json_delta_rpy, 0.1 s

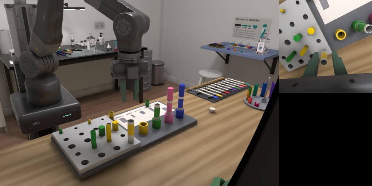R 506 178 175, 0 0 -100, 30 95 0, 27. Camera 1061 -174 464, -75 53 -39, 57 82 1

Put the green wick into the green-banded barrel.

{"arm": {"position": {"x": 0.1, "y": -24.5, "z": -2.9}, "rotation": {"roll": 0.0, "pitch": 0.1, "yaw": 2.8}}}
